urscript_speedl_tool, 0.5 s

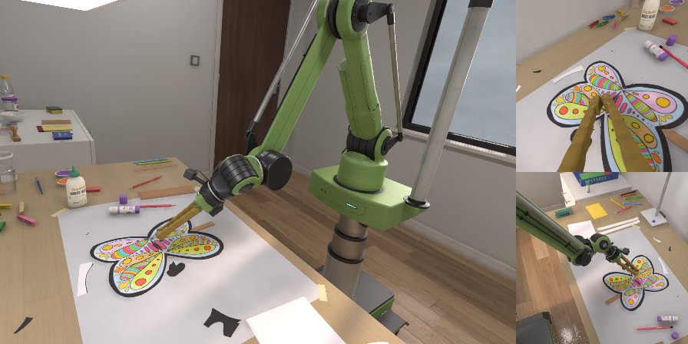R -201 447 667, -71 70 -4, -6 0 100, 0. Camera 1263, 4 35 93, 99 -11 0

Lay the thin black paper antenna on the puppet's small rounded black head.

speedl(in_tool([-0.095, -0.067, -0.065, 0.45, 0.01, -0.46]), a=5)
rq_move(255)
